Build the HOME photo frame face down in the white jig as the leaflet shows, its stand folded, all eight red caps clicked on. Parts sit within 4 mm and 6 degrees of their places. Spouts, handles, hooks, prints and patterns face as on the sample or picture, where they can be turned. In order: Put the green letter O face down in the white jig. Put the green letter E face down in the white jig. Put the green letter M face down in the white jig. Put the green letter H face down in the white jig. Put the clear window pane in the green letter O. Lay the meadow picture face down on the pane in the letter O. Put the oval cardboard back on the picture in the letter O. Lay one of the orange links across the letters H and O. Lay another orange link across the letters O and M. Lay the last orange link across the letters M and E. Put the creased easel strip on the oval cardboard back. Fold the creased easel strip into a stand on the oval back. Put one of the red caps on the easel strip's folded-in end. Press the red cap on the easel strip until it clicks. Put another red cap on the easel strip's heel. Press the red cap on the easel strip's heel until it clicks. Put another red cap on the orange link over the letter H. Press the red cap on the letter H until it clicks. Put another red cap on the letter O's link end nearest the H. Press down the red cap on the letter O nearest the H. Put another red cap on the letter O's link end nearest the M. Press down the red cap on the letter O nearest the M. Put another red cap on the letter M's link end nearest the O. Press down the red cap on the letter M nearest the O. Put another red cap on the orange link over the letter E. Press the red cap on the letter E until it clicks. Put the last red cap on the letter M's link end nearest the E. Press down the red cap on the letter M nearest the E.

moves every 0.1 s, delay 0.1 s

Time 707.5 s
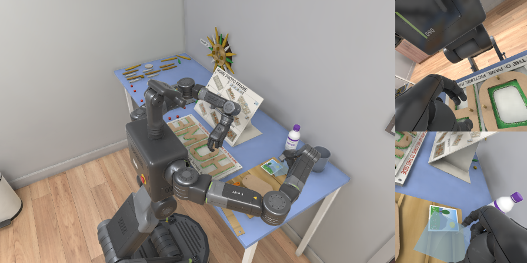C541 R602745464500600500490500599048t515504624i515588625m506544563r490541557l478541552e562702378 L519741497501600500564500577034t515478624i524429625m506429625r491460566l479461559e482694563

R449498527500495501500i501489500r500501499l500501499 L491488527500480500500e466492522
R449498528500495501500 L491488528500480500500
R449499527500496500500 L491489527500480500500
R449499527500496500500 L492489527500479500500
R449499527501495500500 L492489526500479500500
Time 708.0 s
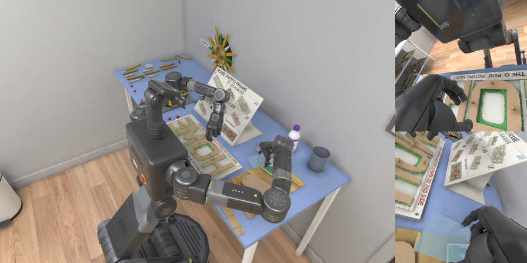C541 R579744476500600500482500598048t515504624i515588625m506545562r490542556l478542551e563701380 L516736510501600500537500593034t515478624i524429625m506429625r491460566l479461559e464691574

R449499527501495500500e505495520 L492489526500480501500
R449499527500495500500 L492489526500480500500
R449498527500495500500 L492489526500480500500
R449499527500495501500 L492489526500480500500e466495507
R449499527500496501500 L492489525500479500500
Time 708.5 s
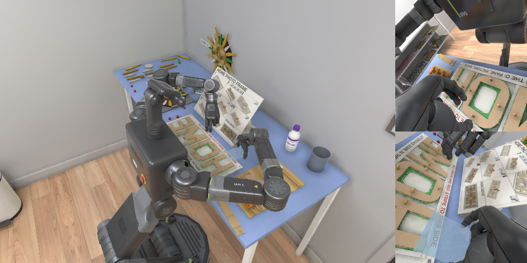C541 R551744492500600500473500596048t515504624i515588625m506545562r490542556l478542551e565699390 L512730524501600500498500600034t515478624i524429625m506429625r491460566l479461559e447690580

R449498526500496500500 L492488525500479500500
R449499525501495500500 L492490525500480501500
R450498526501495500500e499492542 L493488526500480500500
R453501525501496500500 L493488526500480500500
R456503522500496500500 L492488526500480500500
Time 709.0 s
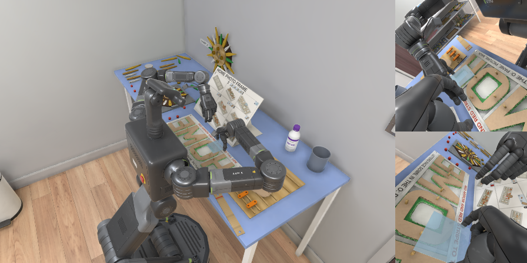C541 R526744505500600500466500594048t515504624i515588625m506545562r490542556l478542551e566696409 L508725538500600500463501593034t515478624i524429625m506429625r491460566l479461559e431689582

R463508518500496500500 L492487527501479500500
R471514514 L492488526501479500500e474497497
R483519507501499500500 L492488526501480500500
R494519502 L492488525500482501500
R500512499 L493488523500484501500
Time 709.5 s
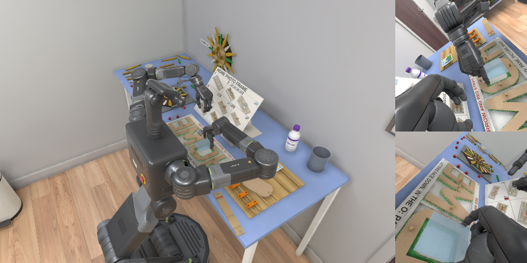C541 R511751513500600500461500592048t515504624i515588625m506545562r490542556l478542551e564698425 L504719552500600500433500574034t515478624i524429625m506429625r491460566l479461559e417689581

L494490521500486500500
R500500498 L495492517501488500500
L495494513501491500500
L497495507500495500500
L499497502500498500500
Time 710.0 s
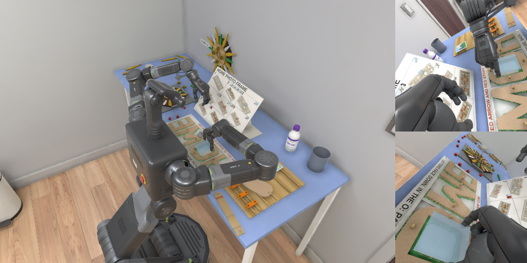C541 R511753513500600500461500592048t515504624i515588625m506545562r490542556l478542551e564700425 L501716562500600500419500558034t515478624i524429625m506429625r491460566l479461559e411691580

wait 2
L500499498
hold
L500499498
R500499498 L500499496
L501499496
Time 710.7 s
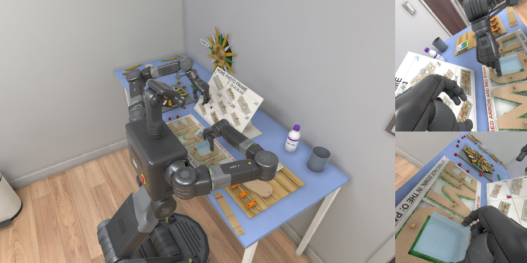C541 R512753513500600500461500592048t515504624i515588625m506545562r490542556l478542551e564700425 L501715562500600500418500557034t515478624i524429625m506429625r491460566l479461559e411691580

hold
hold
hold
R500500498502499498500
R499501498504499495500
R499502498505499493500
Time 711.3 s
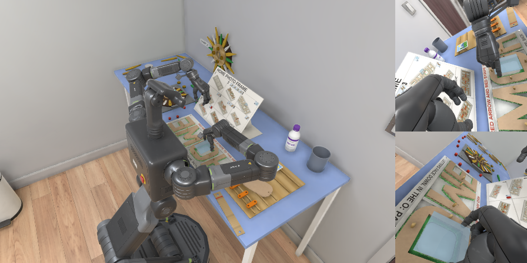C541 R512754513502600502461499592048t515504624i515588625m506545562r490542556l478542551e564700424 L502716561500600500418500557034t515478624i524429625m506429625r491460566l479461559e411690580

R498502498506499492500e500496500
R499502498506499493500
R499502498505499494500
R499505497503500496500
R497506497
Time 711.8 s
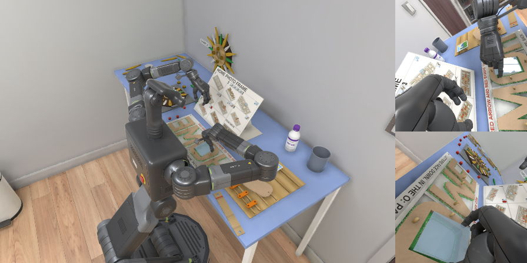C541 R512755513513599511459495591048t515504624i515588625m506545562r490542556l478542551e564700424 L502715561500600500418500557034t515478624i524429625m506429625r491460566l479461559e411690580

R496505497
R496502497
R497501497
hold
hold
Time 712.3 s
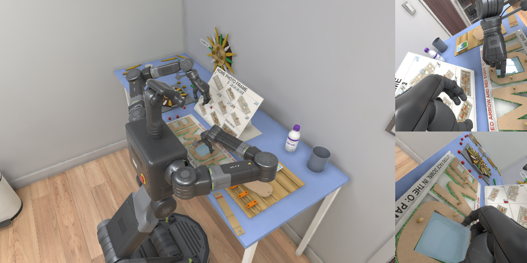C541 R510757512514598511459496591048t513504624i515588625m506545562r490542556l478542551e564701424 L502715561500600500418500557034t515478624i524429625m506429625r491460566l479461559e411690580

R499500498t504512500r500501500
hold
R500499499500500500500
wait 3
Rt501511500i500490500
Rt500505500i500495500
Rt500499500i500501500
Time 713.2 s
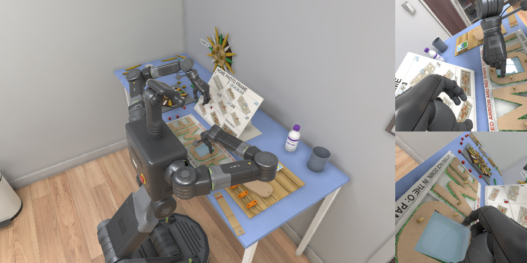C541 R510757512515598511459496591048t515504624i515588625m506545562r490543556l478542551e564701425 L502715561500600500418500557034t515478624i524429625m506429625r491460566l479461559e411690580

Rt500499500
Rt500498500i500501500
Rt500498500i500502500
Rt500496500i500504500
Rt500495500i500505500m500499505r500498504l500498503
Ri500503500m500499506r500499504l500499503
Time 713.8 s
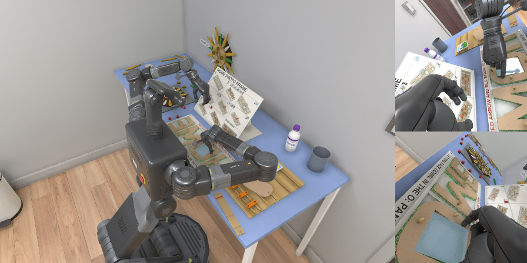C541 R510757512515598511459496591053t515501624i515592625m506545562r490543556l478542551e564701425 L502715561500600500418500557034t515478624i524429625m506429625r491460566l479461559e411690580

Rt500499500m500501507r500498507l501498506
Rm500500506l500499504
Rt500501500m500499505r500500503l500500503
Rr500500502l500500502
Rm500500502r500500502
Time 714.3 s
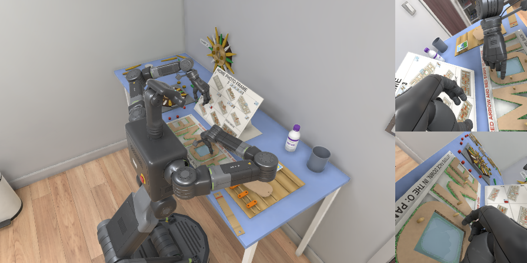C541 R510757512514598511459496591057t515497624i515595625m506544572r490540564l478540557e564701425 L502715561500600500418500557034t515478624i524429625m506429625r491460566l479461559e411690580

hold
R500498499r500500501l501500501
R502497500
R502490500
R501481499l500499501
R500475499
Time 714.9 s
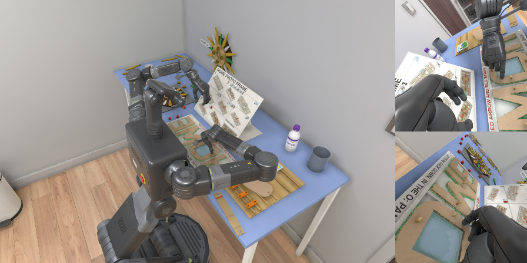C541 R511756512514598511459496591057t515498624i515595625m506544574r490540566l479540559e564700424 L502715561500600500418500557034t515478624i524429625m506429625r491460566l479461559e411690580

R500476498
R500483498
hold
R499498499
hold
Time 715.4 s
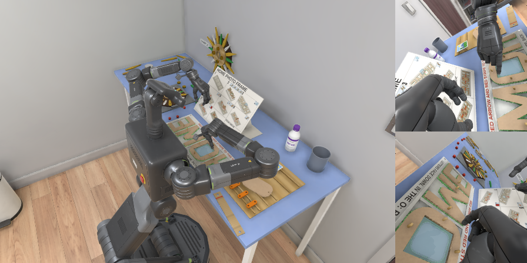C541 R511747512515598511459496591057t515498624i515595625m506544574r490540566l479539560e564695424 L502715561500600500418500557034t515478624i524429625m506429625r491460566l479461559e411690580

hold
Li500499500
Lt500505502i499493502m499506497
Lt500517502i497481502m499520483
Lt500525501i494474500m499525467
Lt500527498i493476497m500518460
Lt500519496i494485496m501508472
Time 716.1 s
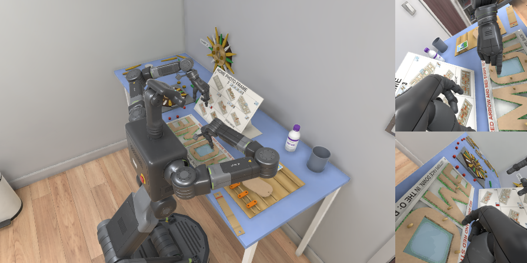C541 R511747512515598511459496591057t515498624i515595625m506544574r490540566l479539560e564695424 L502715561500600500418500557049t515494626i521410628m505449606r491460566l479461559e411690580

Lm501501486
Li499497499m501500493
Lt500501500m500500496
hold
R503499498t500498500i500502500 Lt500492501i500504501
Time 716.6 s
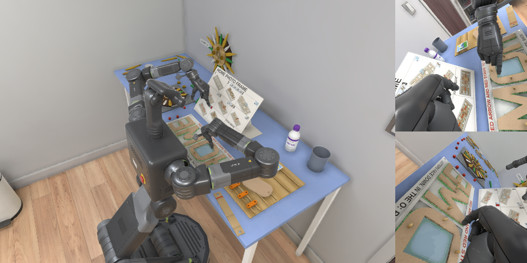C541 R511747512515598511459496591057t515498624i515595625m506544574r490540566l479539560e564695424 L502715561500600500418500557072t515513623i515395624m506456575r491460566l479461559e411690580

R512499494500499501500 Lt500491502
R523500489499498502500 Lt500494501i500505501
R535500484499497502500 Lt500497501i500504501
R542501481498497502500 Lt500493501i500508502m500500498r500500499l500500499
R549501478498497502500e503502462 Lt500498501i500503501m500500499r499500500l501500500
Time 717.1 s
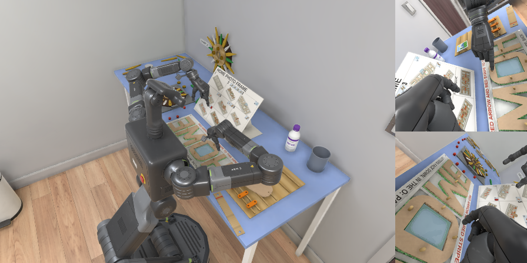C541 R521747508512599510457496590060t514496624i515597625m506544574r490540566l479539560e566696416 L502715561500600500418500557059t515504625i515402626m506456575r491460566l479461559e411690580

R552501477498496503500 Lt500495501i500506501m500500498r500500499l500500499
R555501476498496502500 Lt500492501i500508501m500500497r500500497l500500497
R556502475497495502500 Li500508501l501500497
R556501475497495502500 Lt500494500i500505500m500500497r500500497
R556501476498495503500 Lt500498500m500500497r500500497l501499498
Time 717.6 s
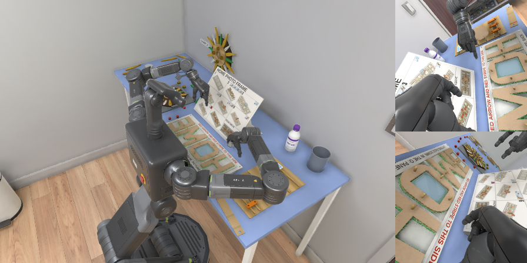C541 R548748496507600507451498587060t514496624i515597625m506544574r490540566l479539560e566699397 L502715561500600500418500557044t515493626i515413628m506456571r490460562l479461556e411690580

R555502476498496503500e498506487 Lt500511498i500489498m500500504r500499503l500500503
R554502476497496502500 Ll500500503
R553500476497496501500
R550501478498496502500 Lr500500502l500500502
R544501481498496502500
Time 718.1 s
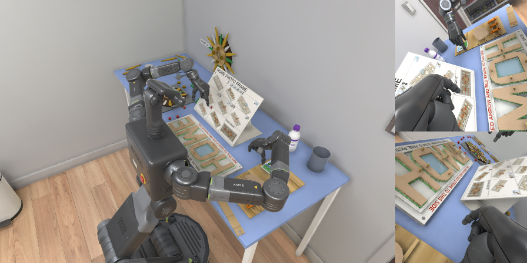C541 R575749485502600503445499583060t514496624i515597625m506544574r490540566l479539560e566703392 L502715561500600500418500557058t515503624i515403626m506456574r490459565l479460559e411690580

R538501483498497501500
R530500486498498500500
R523500489499498500500
R512499494
hold
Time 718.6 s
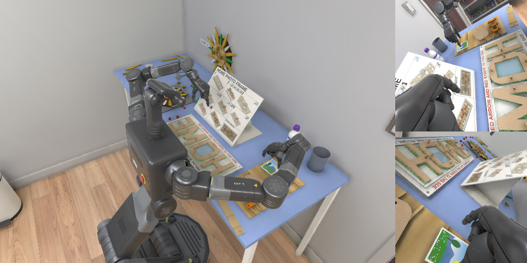C541 R592750478500600501441499581060t514496624i515597625m506544574r490540566l479539560e566704396 L502715561500600500418500557059t515503624i515403626m506456574r490459566l479461560e411690580

hold
hold
R500499499
L499499499
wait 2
R499501499
R499509498e501500500
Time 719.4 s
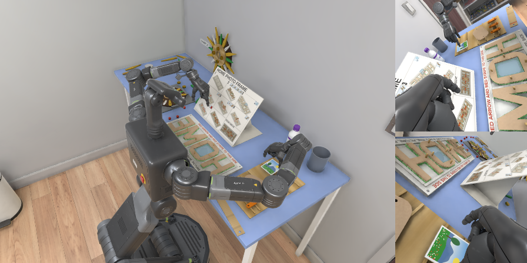C541 R592750478500600501441499581060t514496624i515597625m506544574r490540566l479539560e566704397 L502715561500600500418500557059t515503624i515403626m506456574r490459566l479461560e410690580

R499518498499501500500
R499522498
R499521498
R500518498 L499498499
R500513499
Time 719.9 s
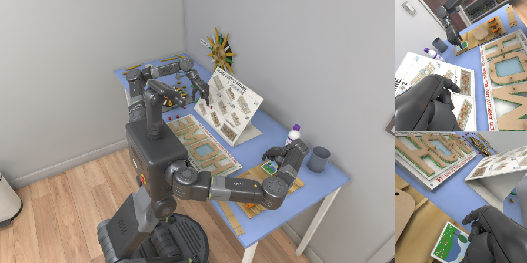C541 R592758477500600499442500581060t514496624i515597625m506544574r490540566l479539560e566707396 L502715561500600500418500557059t515503624i515403626m506456574r490459566l479461560e410690580

R499507499
R499502499
hold
hold
Rt500507500i500494500
Rt500511500i500489500
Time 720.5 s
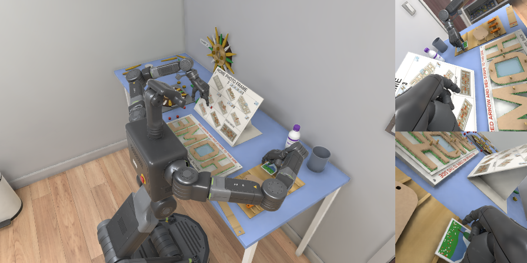C541 R592762477500600500442500581059t514496624i515597625m506544574r490540566l479539560e566709397 L502715561500600500418500557059t515503624i515403626m506456574r490459566l479461560e410690580

R500498499t500505501i500496501m500500499l500500499
Rt500501500i500499500m500500501l500501500
Rt501504500i501496500m500500499
Rt501509500i501491500m500500498r500500498l501500498
R499499499t501513500i501488500m500500497r500500497l501500497
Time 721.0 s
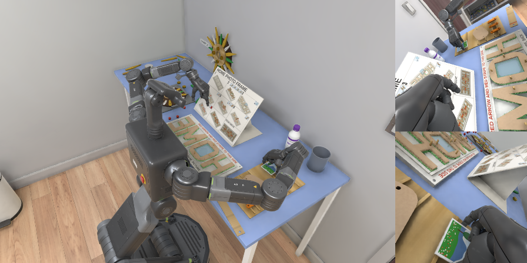C541 R592762477500600500442500581048t515504624i515590626m506544574r490540566l478539560e566709397 L502715561500600500418500557059t515503624i515403626m506456574r490459566l479461560e410690580

Rt500512500m500500497
Rt500513500i501488500m500500497r500500497l501500497
Ri500488500m500500497r500500497
R500494499m500500497l500500498 L501497497499498500500
R500486499m500500497r500500497l500500498 L504495495496495499500
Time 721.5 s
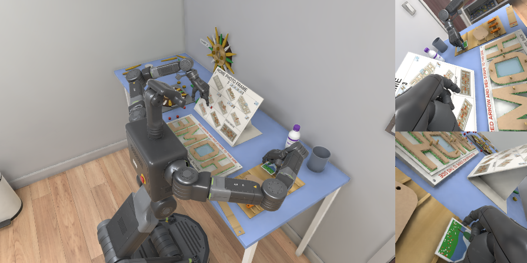C541 R592762477500600500442500581047t515505624i515589625m506544569r491540561l479539555e566709397 L502715561500600500418500557059t515503624i515403626m506456574r490459566l479461560e410690580

R500475499 L508491491493491498500
R499467499m500500497r499501497l500501498 L510489488489488497500
R499458499e500480499 L512486486487484497500
R500450499e500475501 L514485484484481496500
R499444501500501503500m500501498r500501499l500501499e501475508 L515483483482479496500
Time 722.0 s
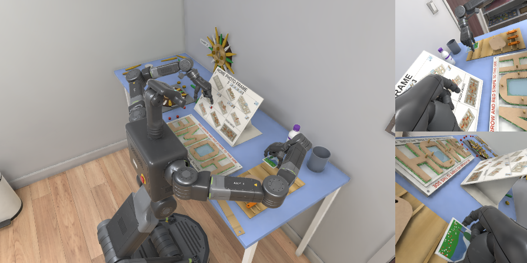C541 R592747477500600500442500581047t515505624i515589625m506544565r490541557l479540552e566704396 L507710556505599484408511539059t515504624i515403626m506456574r490459566l479461560e410690580

R496442505500502508500e500477514 L515484482481478496500
R493445509500505515500e500481521 L515483482481477496500
R490453513499507522500r500501499l500501499e500487529 L515484482481477495500
R489464515498509527500e499495531 L514484482481477495500
R488475516498510528500e499502527 L514485482480477495500
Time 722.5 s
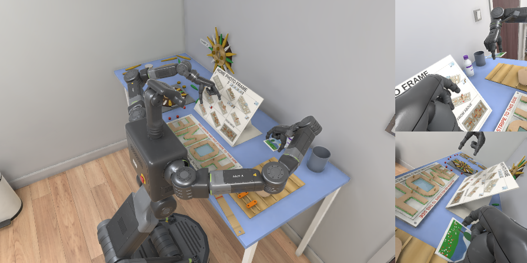C541 R588721481476597500449488585047t515505624i515589625m506545563r490542556l478542551e566693404 L515702546524588458403524495059t515504624i515403626m506456574r490459566l479461560e408691579

R489481515498510529500e498506523 L514484482480477495500
R489485513499510528500 L513484481480477496500
R489487512499510528500 L514485480481477496500
R489487512499510528500e500524508 L515484479481476496500
R489487512499510529500e500531505 L515485479480477496500
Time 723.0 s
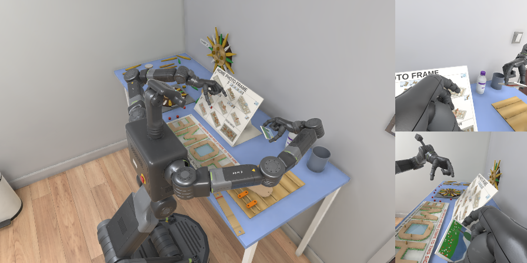C541 R581711489433574506476471593047t515505624i515589625m506545563r490542556l478542551e566696414 L524695537549569446416522451059t515504624i515403626m506456574r490459566l479461560e408689579

R489489512498510529500e499536501 L516484478480476495500
R488489512498510529500e498539496 L520486477480477495500
R488488512499510528500e495541494 L524487474482478495500
R487488511499510529500e493544493 L527493474485482496500
R487488511499510529500e490544491 L529500474490488497500
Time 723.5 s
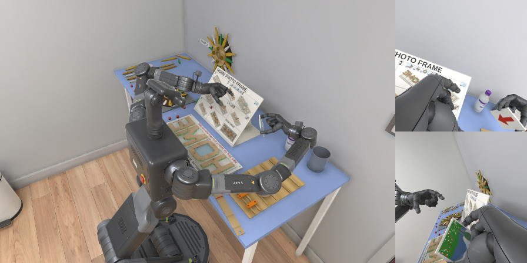C541 R575704497408534518507469595047t515505624i515589625m506545563r490542556l478542551e565714414 L535687526574547452443506418059t515504624i515403626m506456574r490459566l479461560e424681580

R486488512498510529500e488543490 L527507479494493499500
R485487513498510529500e487540489 L523509485
R483487513499510528500 L515507491
R483487513499509527500e485534490
R484487512499508524500e485529494 L500499499
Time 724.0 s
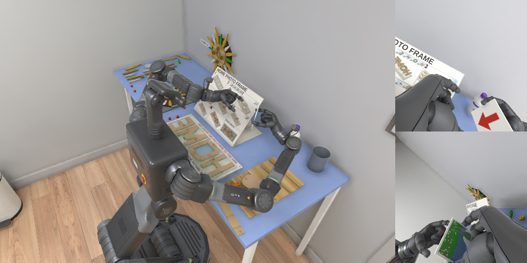C541 R568696504407488534536483592047t515505624i515589625m506545563r490542556l478542551e559735409 L547691518578543455450500413059t515504624i515403626m506456574r490459566l479461560e445676577

R485489512499507522500
R487489511499507519500
R489491509499506515500
R493494505500504510500
R496497502
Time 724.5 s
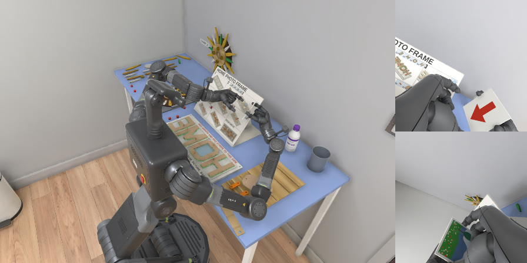C541 R562690510420459545549499587047t515505624i515589625m506545563r490542556l478542551e554745405 L547690518578543455450500413059t515504624i515403626m506456574r490459566l479461560e446676577

hold
L499499499
hold
L500500498
L507503495500501500500
L515507491
L520509488500501501500e524498492
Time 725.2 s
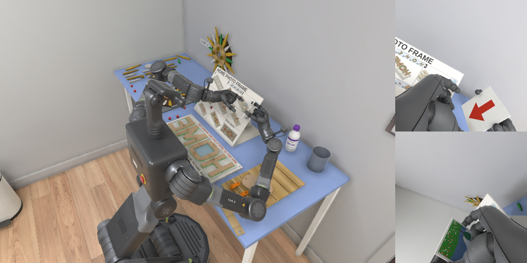C541 R562690510422457545550500587047t515505624i515589625m506545563r490542556l478542551e553746405 L547691518578543455450500414059t515504624i515403626m506456574r490459566l479461560e447676577

L520509488
L516506490
L510505492
L505502496
hold
